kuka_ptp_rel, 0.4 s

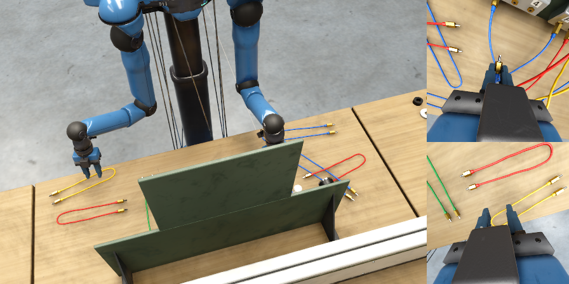R joints 59 -4 122 12 -108 -44, 298 -490 132, 25 -4 -97, -17 -99 0, 37. L joints 1 -2 118 -1 -96 8, 482 228 128, 34 3 -94, 16 -99 2, 16. Torso joints 833. Base. Camera 1206 -140 1473, -57 10 -82, 24 97 -6

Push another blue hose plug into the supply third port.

R: PTP_REL {A1 0.06, A2 -0.01, A3 0.02, A4 0.03, A5 -0.01, A6 -0.05}
L: PTP_REL {A1 0.44, A2 9.02, A3 -18.59, A4 1.43, A5 10.72, A6 -6.85}
L: GRIP(0.0)
